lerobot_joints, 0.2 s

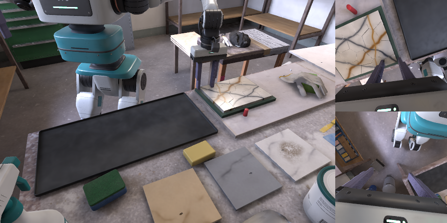R joints 133 49 -98 120 -53 98 -109, 321 -189 291, 0 0 -100, 0 100 0, 128. L joints 86 136 -98 127 -94 79 15, 130 534 49, 0 0 -100, 39 -92 0, 50. Torso joints 302. Camera 870 540 508, -75 -17 -64, -21 98 -2
{"right_j1.pos": 132.9, "right_j2.pos": 49.3, "right_j3.pos": -97.8, "right_j4.pos": 119.9, "right_j5.pos": -53.4, "right_j6.pos": 97.8, "right_j7.pos": -108.8, "right_grip.pos": 100, "left_j1.pos": 85.5, "left_j2.pos": 136.1, "left_j3.pos": -98.0, "left_j4.pos": 127.5, "left_j5.pos": -94.4, "left_j6.pos": 79.0, "left_j7.pos": 14.8, "left_grip.pos": 39, "t1.pos": 302.0}

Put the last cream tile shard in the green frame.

{"right_j1.pos": 133.1, "right_j2.pos": 49.2, "right_j3.pos": -97.7, "right_j4.pos": 119.5, "right_j5.pos": -53.2, "right_j6.pos": 98.1, "right_j7.pos": -108.9, "right_grip.pos": 100, "left_j1.pos": 84.8, "left_j2.pos": 136.8, "left_j3.pos": -88.8, "left_j4.pos": 127.7, "left_j5.pos": -88.3, "left_j6.pos": 86.0, "left_j7.pos": 14.1, "left_grip.pos": 42, "t1.pos": 299.7}
